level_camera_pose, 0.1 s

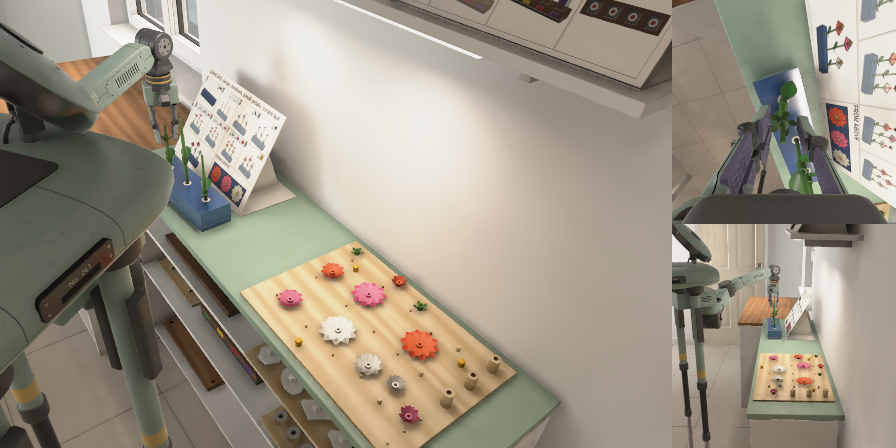R -419 707 1342, 1 100 0, 92 -1 39, 32. Base. Camera 878, 4 59 81, 100 -7 0
R395677585501600500592499539032 B500500500

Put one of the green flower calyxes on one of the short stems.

R395677586501600500592499539046
